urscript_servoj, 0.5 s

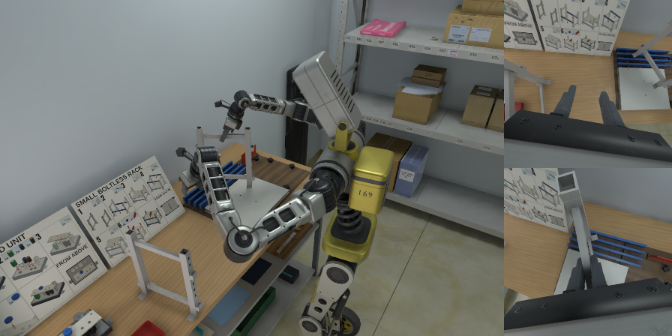R joints 85 30 -65 82 -111 87 27, 599 -132 1139, 44 16 -89, 35 -94 0, 12. L joints 76 65 -50 111 -99 88 22, 490 281 1179, 51 -19 -84, -34 -94 0, 44. Torso joints 483. Base. Camera -171 1112 1943, 38 -74 -55, -90 -43 -3
servoj([1.4845, 0.5235, -1.1360, 1.4244, -1.9380, 1.5150, 0.4638]) # right
rq_move(228) # right
servoj([1.3324, 1.1323, -0.8654, 1.9313, -1.7224, 1.5308, 0.3767]) # left
rq_move(153) # left
set_torso([0.483])
set_base([0.000, 0.000, 0.0000])

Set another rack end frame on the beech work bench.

servoj([1.5166, 0.3034, -1.2017, 1.4972, -2.0446, 1.6120, 0.8674]) # right
rq_move(255) # right
servoj([1.3319, 1.1351, -0.8646, 1.9348, -1.7214, 1.5300, 0.3780]) # left
set_base([0.000, 0.000, 0.0002])
